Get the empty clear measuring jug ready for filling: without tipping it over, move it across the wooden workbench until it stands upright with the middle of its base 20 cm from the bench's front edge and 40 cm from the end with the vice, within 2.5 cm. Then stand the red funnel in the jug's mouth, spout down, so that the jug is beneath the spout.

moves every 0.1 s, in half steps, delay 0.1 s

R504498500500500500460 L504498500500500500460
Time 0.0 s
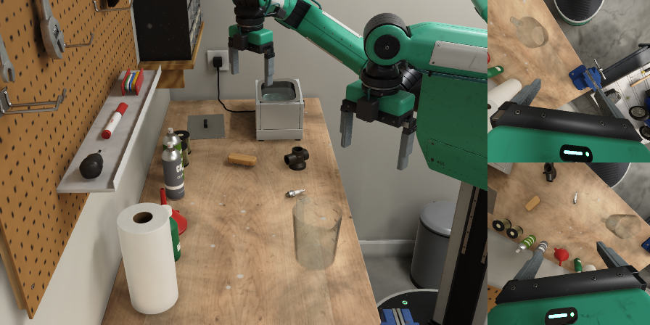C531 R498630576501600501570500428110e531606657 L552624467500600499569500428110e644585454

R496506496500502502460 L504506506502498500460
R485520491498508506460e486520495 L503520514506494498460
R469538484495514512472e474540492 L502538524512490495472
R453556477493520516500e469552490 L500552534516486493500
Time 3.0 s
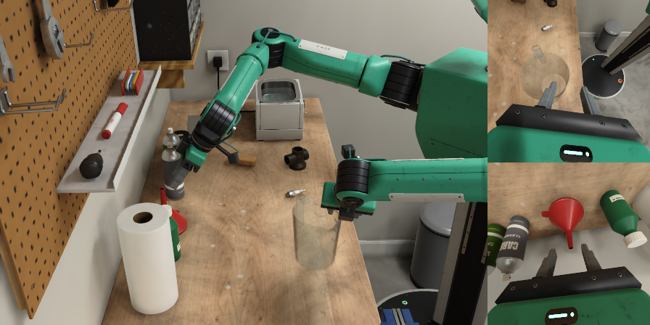C531 R445691552443582500499500400050e513629637 L549684506506579561598509480048e632621439

R478532499 L505526522
R464550500e486524471 L504540534
R458558499e486530471 L503546538
R464552500e488528473 L504542534
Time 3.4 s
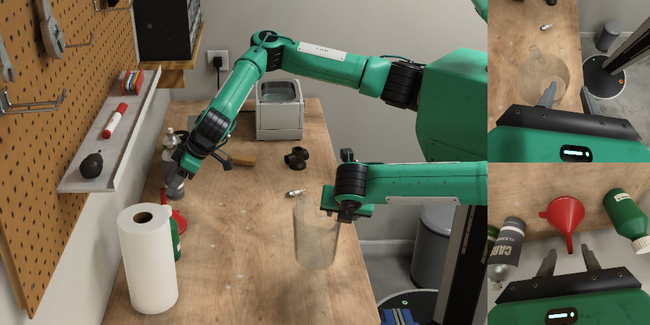C531 R439699552443582500499500400050e510633633 L549691511506579561598509480048e628625441

R476536500500500502500 L504528524
R490516501 L505512512
hold
hold
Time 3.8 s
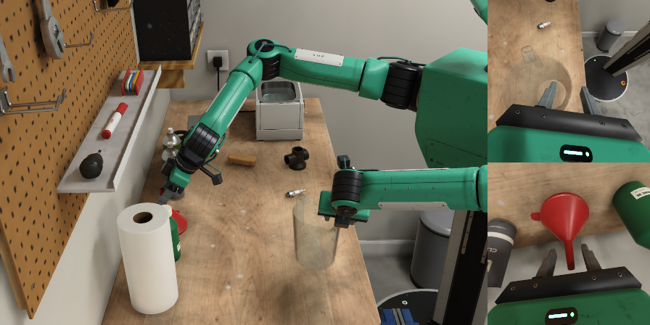C531 R434706552443582500499500400050e510636631 L549697515506579561598509480048e627627442

R502496500500500500460 L504498500500500500460
R502498500500500500460 L504498500500500500460
R504498500500500500460 L502498500500500500460
R504496500500500500473 L502498500500500500477
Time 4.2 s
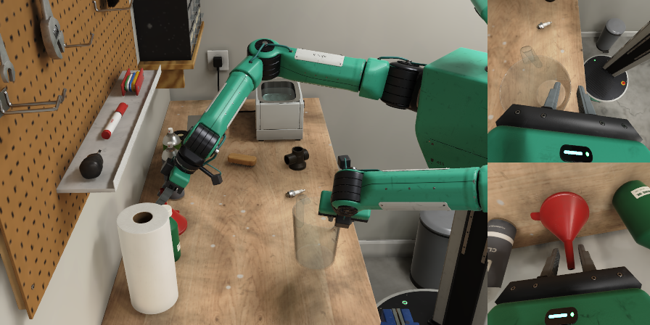C531 R434706552443582500499500400018e510636631 L549697515506579561598508480012e627627442

hold
L504498500
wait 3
R504486500 L500480496e498492504
R504474500 L493462487500498500500e500482506
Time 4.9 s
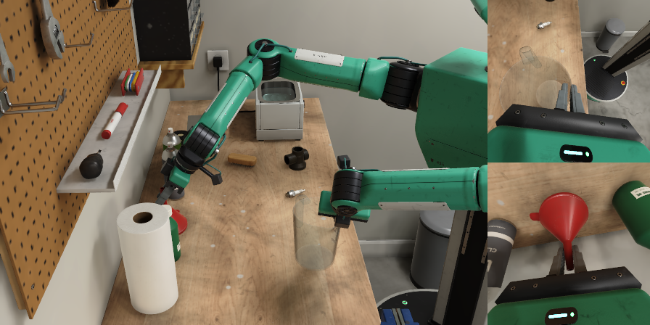C531 R434706552443582500499500400017e510635631 L549696515506579561598508480006e627626442

R504460500 L470464464500494502500e496492506
R502450500 L450478441500490502500
R502440498 L437490426500488500500
R502436500 L435498424500488500500
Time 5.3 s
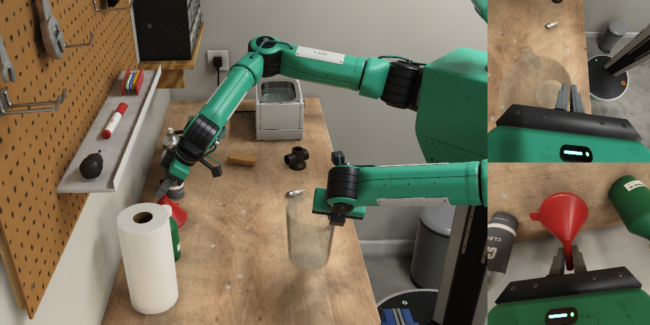C531 R434696552443582500499500400017e510633632 L539690504503579561599508486006e625626443

R502440500 L446510436500490502500
R504448502 L461524453500494502500e479532517
R504460502 L480530475500496502500
R504470500 L495526490
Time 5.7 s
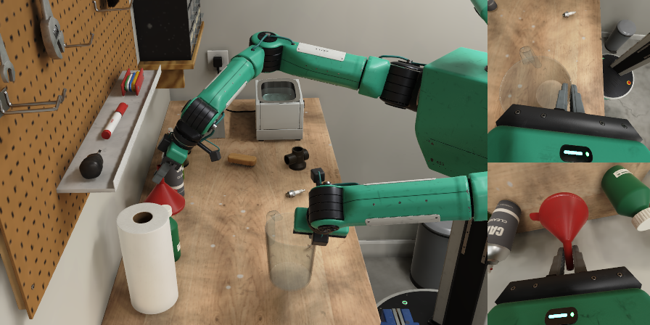C531 R434686552443582500499500400017e511630633 L530695493499579562599508491006e621632446

R504482500 L502514498
R504492498
hold
hold
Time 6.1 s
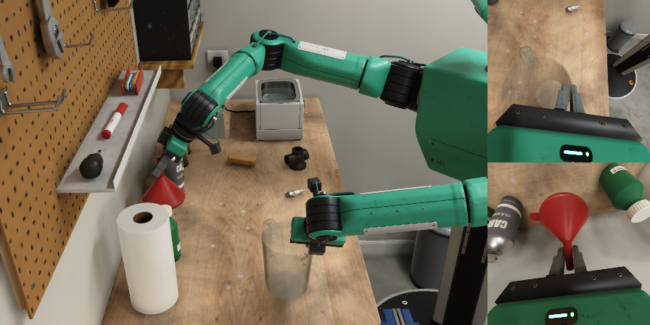C531 R434683552443582500499500400017e511630633 L529696493499579562599508491006e621633446

R502498500
hold
L504504500500500500528
hold
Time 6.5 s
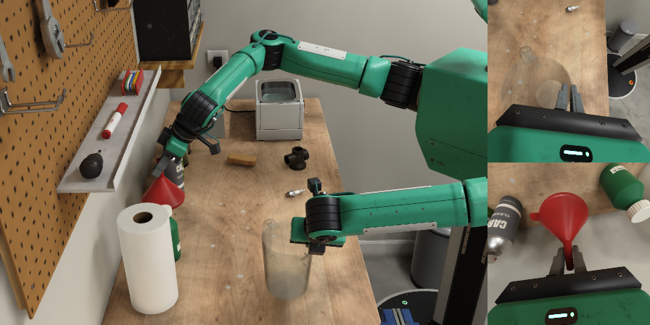C531 R434684552443582500499500400017e511630633 L529697493499579562599508491020e621633446

hold
hold
R508492503498502500500 L504488494
R514486503492506497500 L505472482
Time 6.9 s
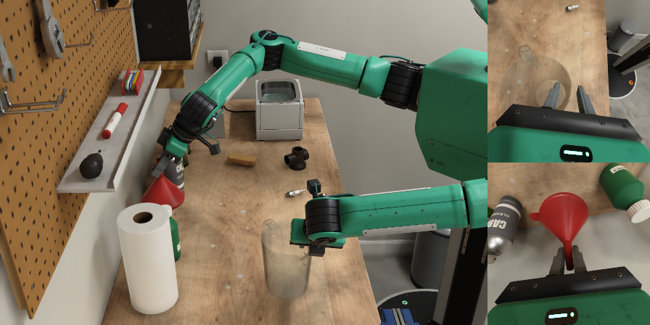C531 R434684552443582500498499400017e511630634 L529697493499579562599508491034e621633446

R520478501482510493500 L504452468
R528470502477512490500 L503434454500500502500
R534462502471516488500 L499422460506494504500
R536460504469518488500 L491420483513484511500e519480485
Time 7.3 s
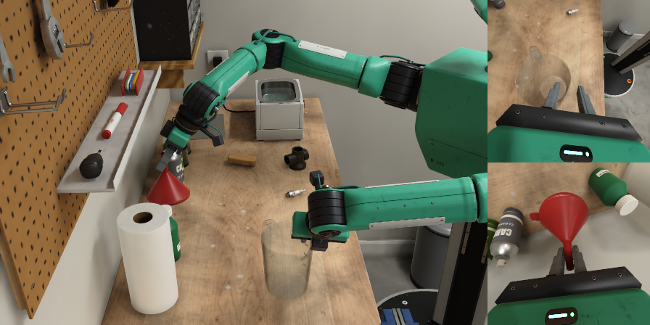C531 R440677553449585490487480403017e513630639 L529682485495577564599511495034e624629444

R536460504469518488500 L483432511519478515500e523486481
R536460502469518488500 L480446529521476517500
R534460502467516486500 L479458539523476518500
R534462502467518486500 L479462541525476518500
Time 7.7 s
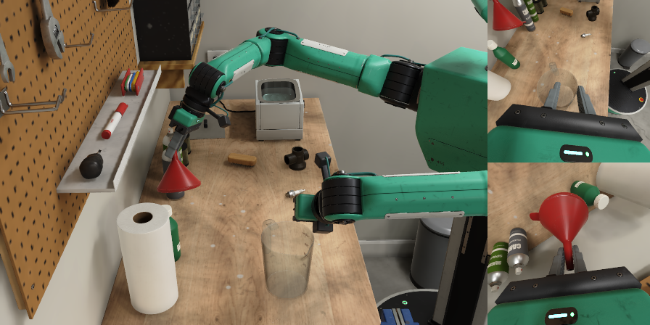C531 R446670553454586478474463411017e516632647 L525672490477566571597521512034e630627439

R534460502469518488500 L479460541525474518500
R536458502469518488500 L481458541523474518500
R536458504469518488500 L481458541523476518500
R534458502467516488500 L481460539523476518500
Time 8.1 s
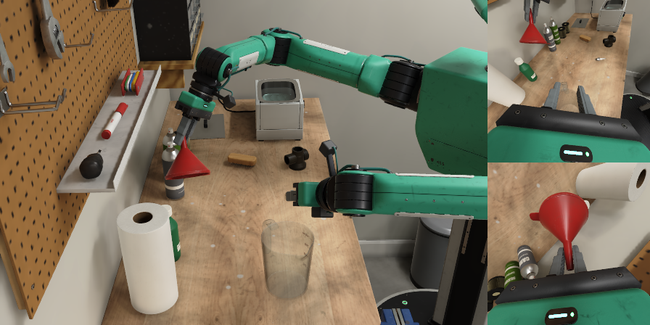C531 R453662554458583464458447427017e520635654 L520664499456549575590529534034e635630434

R532458502467516486500 L480462537523474518500
R534458504469518486500 L480458537523474518500
R534456504469518488500 L482458537523476518500
R534458502469518488500 L484458537523476518500
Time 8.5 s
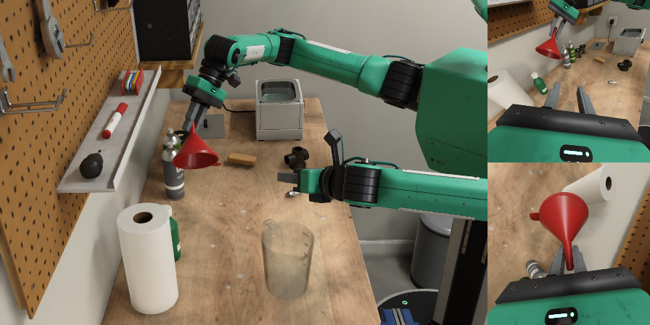C531 R460653555460577450444436447017e524638661 L514655507437530572578532554034e636634433

R534458502467516488500 L484460537523476518500
R534456504467516488500 L484458537523476518500
R534456504469518486500 L482460535523474518500
R534458504469518486500 L484458535523474518500
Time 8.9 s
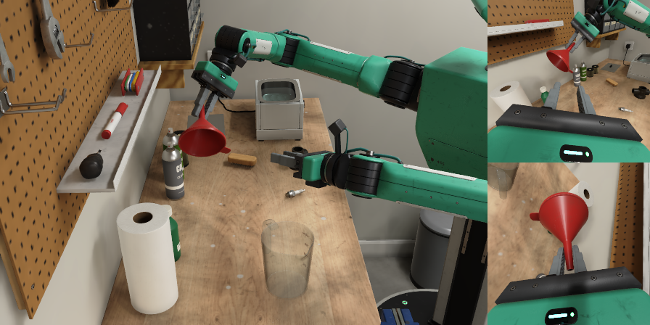C531 R466645555460567438432433471017e528641667 L510647514422510562562530573034e634638433

R532456504467518488500 L484460535523476518500
R532456504467516488500 L484460533523476518500
R532454504469516488500 L486458533523474518500e462550528
R534456504469518488500e507506509 L486458533523474518500e460552533
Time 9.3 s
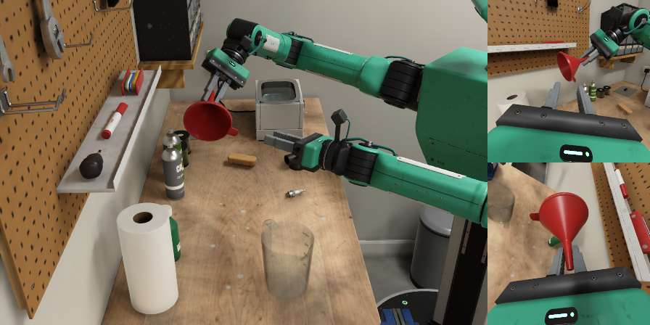C531 R473635556456554428423437500017e532644672 L505638523411488545542522588034e628645438

R532458506469518488500e515516515 L486462531523476518500
R530458506469516490500e513516515 L488464529521478515500
R526464506475512490500e511512511 L490468523517480513500
R522472501480510493500e508506507 L495474520513484511500
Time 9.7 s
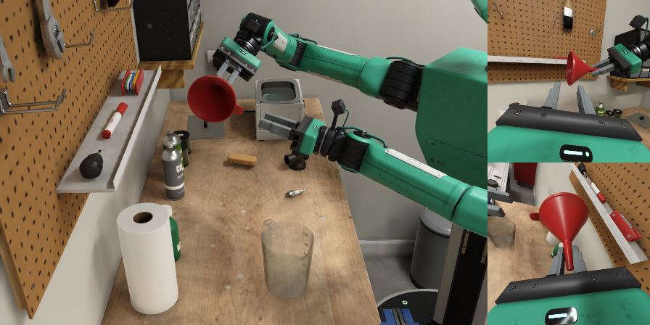C531 R478628557452543424419444519017e535648675 L502631528408475530527513595034e620654446

R514482501488506495500e506504502 L497486510510490507500
Re502502500
hold
hold
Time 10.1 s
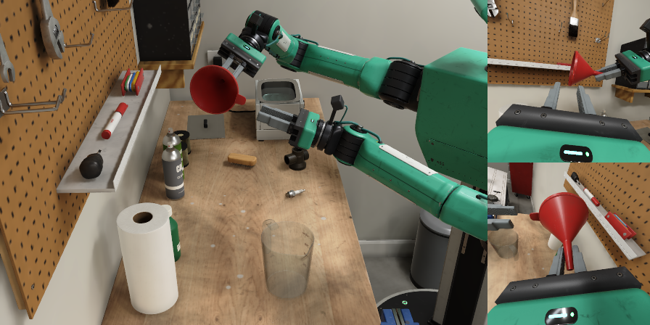C531 R479626557451541423418447524017e535648676 L502630529407471524523510597034e617657449

hold
hold
hold
L506498502
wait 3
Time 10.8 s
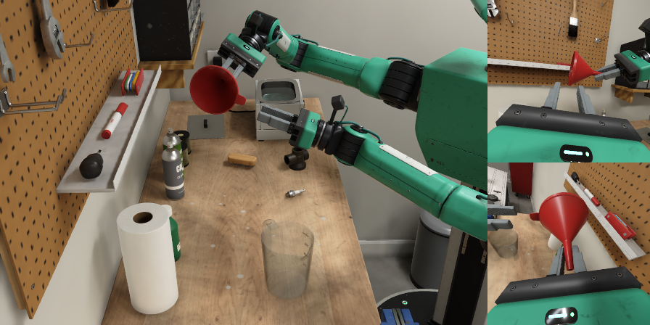C531 R479626558451541423418447524017e535648676 L502630530407471524523510597034e617657449

L491490507
L479482517
L468478522
L462478522
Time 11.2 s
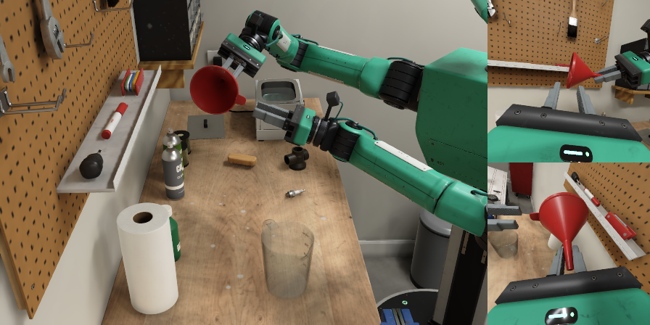C531 R479626558451541423419447524017e535648676 L497627532408471525523510597034e614654453

L467480514
L475486508
L488492503
hold
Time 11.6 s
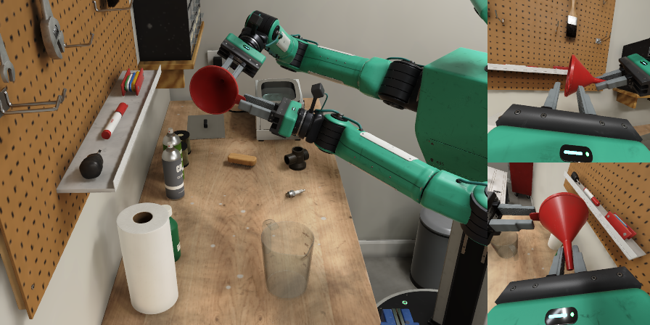C531 R479626558451541423418447524017e535648676 L491625535408471525523510597034e610653458

hold
L504498500500500500466
hold
hold
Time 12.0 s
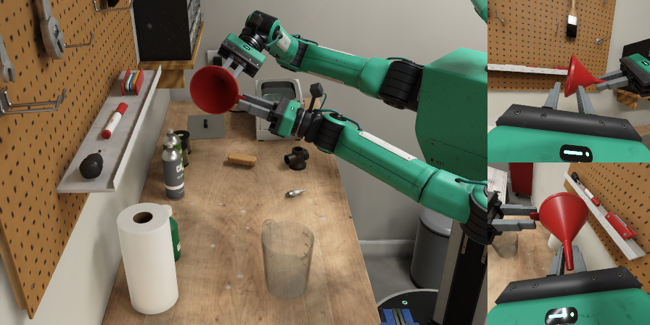C531 R479626558451541423418447524017e535648676 L491625535407471525523510597011e610652458

hold
hold
hold
R504498498500500500533
hold
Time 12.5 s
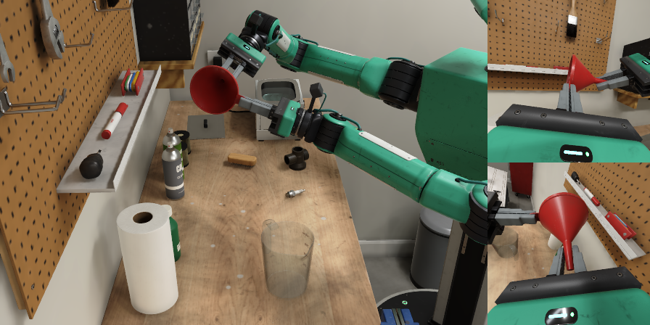C531 R479626558451541423418448524029e535648676 L491625535407471525523510597002e610652458

hold
R504496500
hold
hold
R507494509
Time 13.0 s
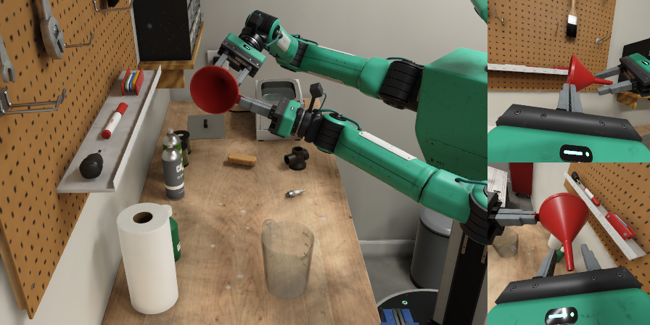C531 R479626558451541423418448524050e535648676 L491625535407471525523510597001e610652458

R517488521
R528478538
R539468553e521530515
R544462561 L508498497496500502500
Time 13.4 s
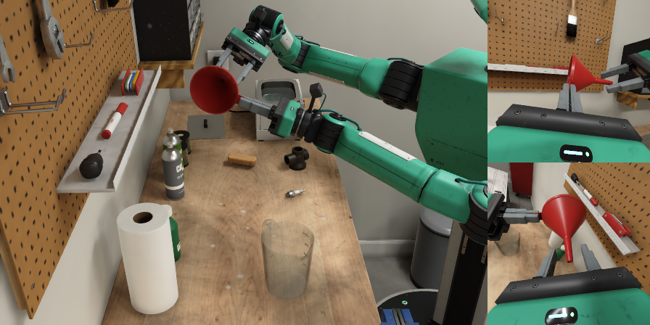C531 R485621567451540423419447524050e539652679 L491625535407471525523510597001e610652458

R542456559 L515504489490500503500
R535462548500500500500 L524512478482498503500
R528468534 L530516468474496502500
R519478519 L535518462468496504500
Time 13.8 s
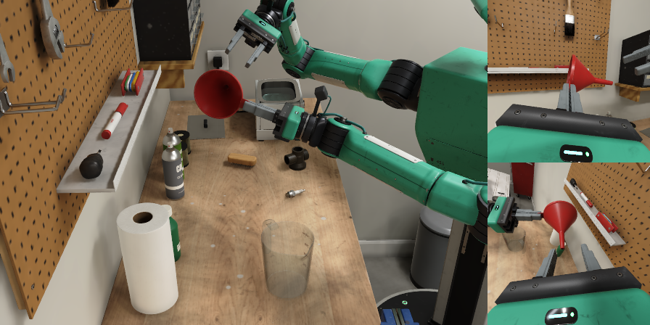C531 R491614576451540423419447524050e541656681 L495627531408473527521523595001e614650452

R509490509 L539520460464496506500
L539522460464496506500
L539522460464496504500
L541522461464496504500
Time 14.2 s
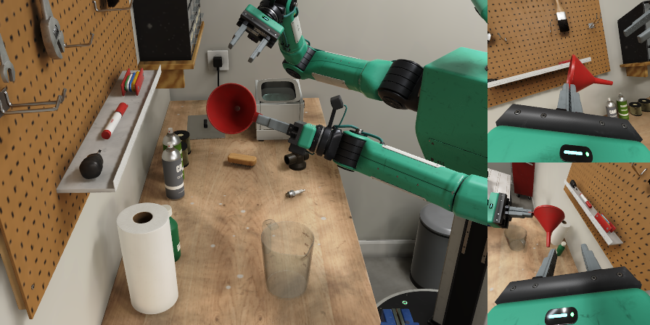C531 R492613577451540423419447524050e542656681 L502633522408477530517548586001e623643442

L541524461464496504500
R504496500 L539524460464496506500
L539522458464496506500
L539522458464496504500
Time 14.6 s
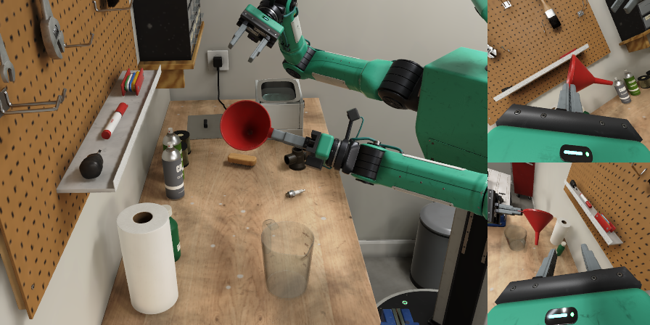C531 R492613577451540423418447524050e542656681 L511639512407483533511572568001e632636435

R504498500 L539522458462496503500
L539524460462496503500
L539524458464496504500
L539524458464496506500
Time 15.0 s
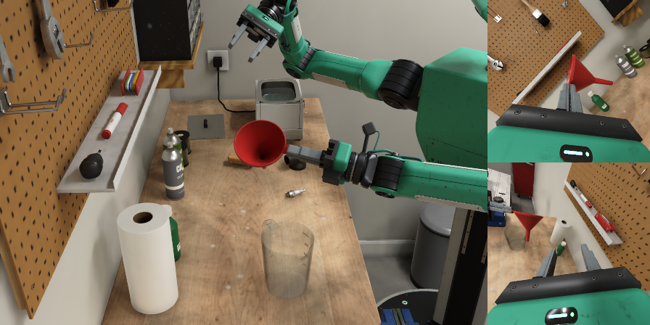C531 R492613577451540423418447524050e542656681 L519644503406490534507589546001e642628430

L539524458464496506500
L539524458464496504500
L539522458464496504500
L539522458464496504500
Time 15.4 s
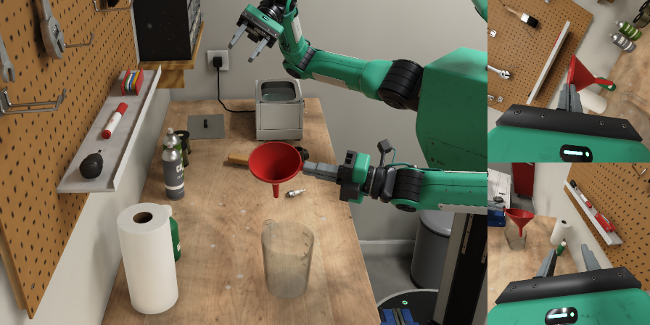C531 R492613577451540423418447524050e542656681 L527650494406496533503598520001e651623427

L537522462468496504500
L530518468472496504500
L522512475480496503500
L515506485488498501500
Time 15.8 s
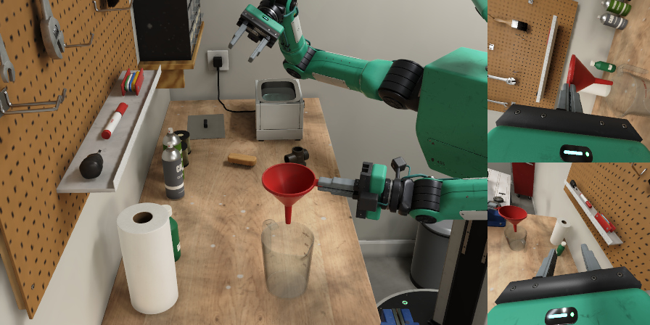C531 R492613577451540423418447524050e542656681 L532654487405500530500600502001e657618425

hold
L504498498498500502500
hold
hold
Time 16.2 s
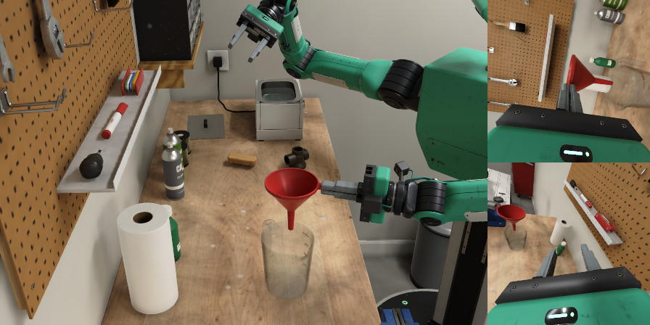C531 R492613577451540423418447524050e542656681 L532654487405500531500600500001e658618425

L504516500
L504536500e488524497
L502558498
L500574496
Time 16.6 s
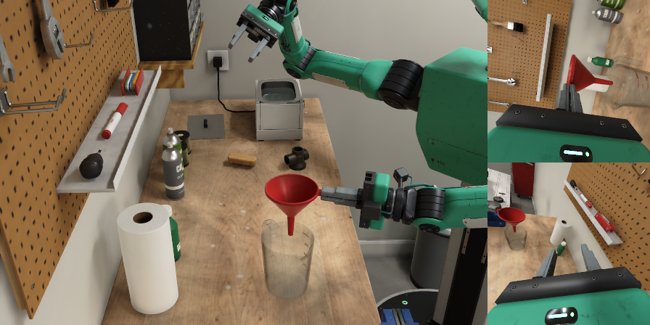C531 R492613577451540423418447524050e542656681 L532661487405500531500600500001e656623424

L500588496
L502588496
L504576498
L504560500e486546501
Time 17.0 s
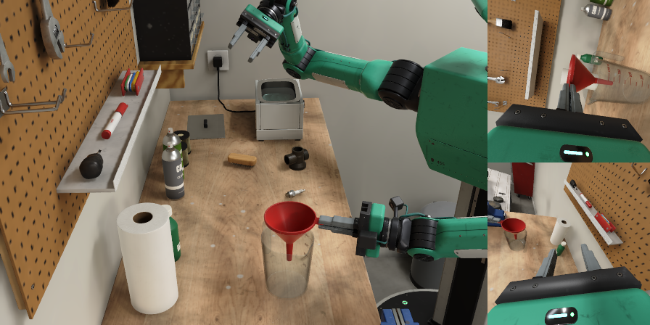C531 R492613577451541423418447524050e542656681 L532680486405500530500600500001e653637423

L504542500
L502530500
L502514498
L504504500
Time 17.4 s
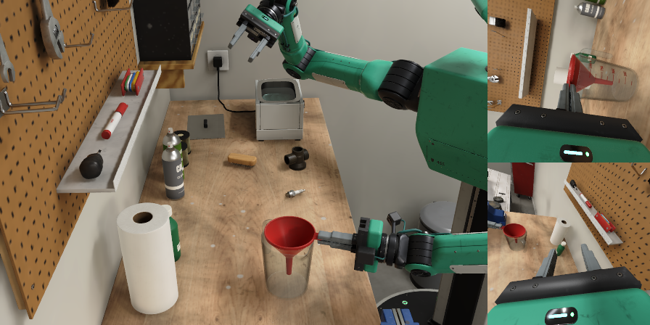C531 R492613577451540423418447524050e542656681 L531687486405500531500600500002e652643423

hold
hold
L504498500500500500520
hold
